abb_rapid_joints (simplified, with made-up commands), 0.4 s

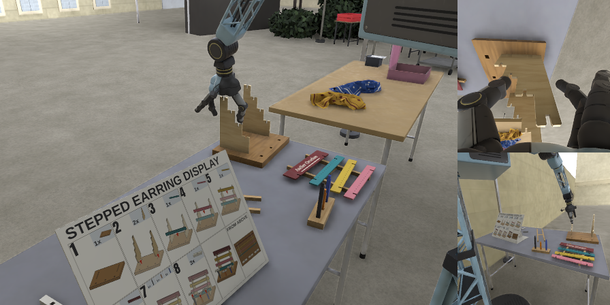R joints -11 83 1 58 -21 32 -7, 919 117 173, 18 -15 -97, 81 58 6, 91, tips 0 -58 176, 30 118 163, 0 56 178, -30 118 163. Torso joints 919. Base. Camera -296 690 662, 81 -39 -44, -43 -90 1
MoveAbsJ [-10.8,83.4,0.6,57.5,-21.1,32.4,-7.0], v10, fine, tool0;
g_MoveTo 90.7;
Set_thumb [0.0,-58.1,175.6];
Set_index [30.3,118.4,162.6];
Set_middle [0.0,55.8,178.1];
Set_ring [-30.3,118.4,162.6];
Set_torso [918.6];
Set_base [0.0,0.0,0.0];

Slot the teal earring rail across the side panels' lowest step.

MoveAbsJ [-15.9,78.0,-3.4,65.5,-21.7,29.5,-1.4], v150, fine, tool0;
g_MoveTo 91.6;
Set_thumb [0.0,-58.3,175.6];
Set_index [30.3,124.3,156.8];
Set_middle [0.0,55.7,177.9];
Set_ring [-30.3,124.3,156.8];
Set_base [0.1,0.0,0.0];
